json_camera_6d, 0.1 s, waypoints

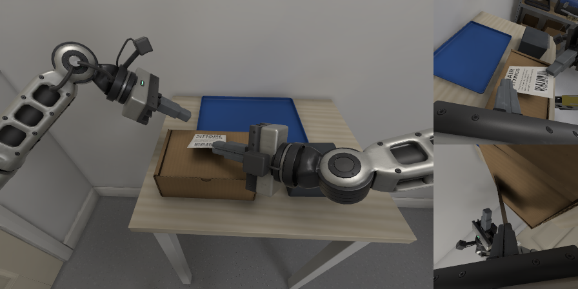R 6 6 398, -79 -17 59, -3 97 25, 0. L -72 -66 454, 78 33 53, 15 72 -67, 0. Base. Head 2 46. Camera 435, 0 -69 -72
{"right": {"position": [0.006, 0.006, 0.398], "rotation": [0.613, -0.181, 0.769, -0.028, 0.968, 0.250], "gripper": 0.000}, "left": {"position": [-0.072, -0.066, 0.454], "rotation": [0.607, -0.607, -0.513, 0.155, 0.724, -0.673], "gripper": 0.000}, "base": [0.000, 0.000, 0.000], "head": [0.039, 0.806]}

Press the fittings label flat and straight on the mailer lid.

{"right": {"position": [0.007, 0.018, 0.406], "rotation": [0.614, -0.187, 0.767, -0.031, 0.965, 0.260], "gripper": 0.001}, "left": {"position": [-0.035, -0.054, 0.465], "rotation": [0.607, -0.609, -0.511, 0.156, 0.722, -0.675], "gripper": 0.000}, "base": [0.000, 0.000, 0.000], "head": [0.035, 0.803]}
